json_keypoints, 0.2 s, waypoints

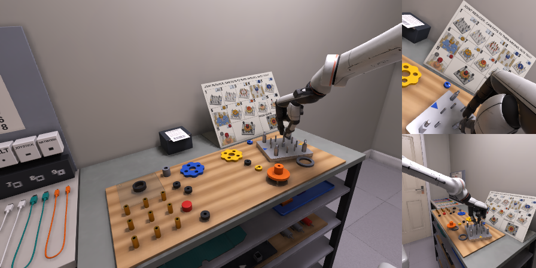R 568 -306 894, 8 -1 -100, 94 -33 8, 0, tips 22 52 176, 23 77 179, 9 64 89, -14 61 79, -31 60 72. Base. Camera 187 414 1257, 71 -56 -42, -65 -76 -8
{"arm": {"points": [558.5, -304.2, 1014.1, 558.2, -302.6, 893.7, 577.0, -309.2, 895.2], "thumb": [21.7, 52.2, 176.4], "index": [23.1, 76.6, 178.5], "middle": [9.0, 64.0, 89.3], "ring": [-14.0, 61.2, 79.5], "little": [-31.3, 59.6, 72.2]}, "base": [0.0, 0.0, 0.000]}

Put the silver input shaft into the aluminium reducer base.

{"arm": {"points": [559.4, -303.7, 1014.4, 559.1, -301.9, 894.0, 577.9, -308.6, 895.5], "thumb": [21.6, 51.4, 176.5], "index": [23.1, 77.6, 178.6], "middle": [9.0, 63.9, 89.0], "ring": [-14.3, 60.9, 79.6], "little": [-30.8, 59.5, 72.2]}, "base": [-0.1, 0.0, 0.000]}
